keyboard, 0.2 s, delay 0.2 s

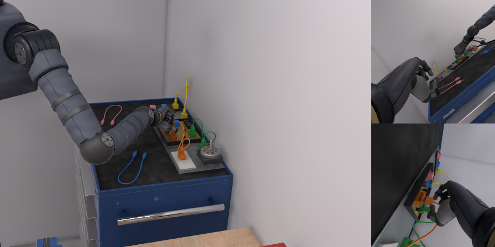R 11 781 1517, 80 53 28, -31 -3 95, 6, tips 17 32 106, 18 62 108, 6 44 65, -10 41 58, -22 41 53. L -432 718 1679, 74 67 -3, -67 74 4, 8, tips 17 -30 106, 18 -64 108, 6 -43 74, -10 -40 66, -21 -39 60. Base. Camera 841, 3 45 89, 100 -6 0

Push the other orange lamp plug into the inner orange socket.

R> f3 s1 i1 x6 thumb 1 4 -3 index 1 -4 -3
